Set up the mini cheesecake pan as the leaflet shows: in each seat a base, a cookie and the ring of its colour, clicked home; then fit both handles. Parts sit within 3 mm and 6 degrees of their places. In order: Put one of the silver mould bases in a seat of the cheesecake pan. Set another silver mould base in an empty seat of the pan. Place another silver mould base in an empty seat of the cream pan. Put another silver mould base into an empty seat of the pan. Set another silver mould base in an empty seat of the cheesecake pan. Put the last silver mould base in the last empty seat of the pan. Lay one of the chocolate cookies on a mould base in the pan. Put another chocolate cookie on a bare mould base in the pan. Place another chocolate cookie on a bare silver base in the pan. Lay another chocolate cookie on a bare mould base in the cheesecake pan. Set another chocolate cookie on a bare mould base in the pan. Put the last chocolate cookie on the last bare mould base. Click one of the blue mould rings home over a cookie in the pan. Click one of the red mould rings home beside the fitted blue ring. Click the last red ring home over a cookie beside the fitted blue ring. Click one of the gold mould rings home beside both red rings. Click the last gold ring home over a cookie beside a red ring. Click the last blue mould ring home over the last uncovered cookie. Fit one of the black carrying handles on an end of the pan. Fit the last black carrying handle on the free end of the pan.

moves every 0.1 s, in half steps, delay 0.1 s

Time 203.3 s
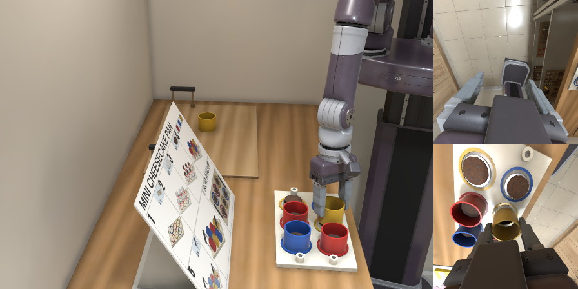C528 R566671485505599489591500541057e576550519 L666630457500600501405500532094e678519500

R500514500
R499512502
R501510503
R501508503
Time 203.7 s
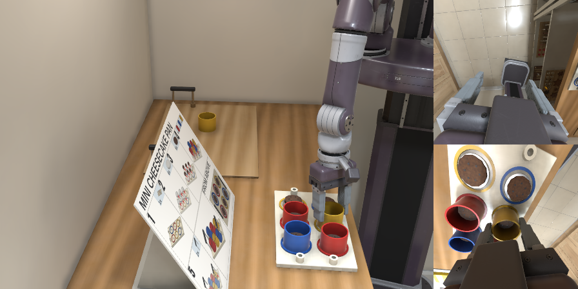C528 R566674485505599489591500541057e576553518 L666630457500600501405500532094e678519500

hold
hold
R501506503
R501514503
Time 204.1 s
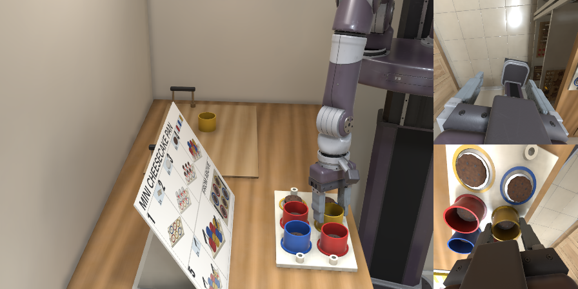C528 R566675485505599488591500541057e575554518 L666630457500600501405500532094e678519500

R501518503
R501522503
hold
hold
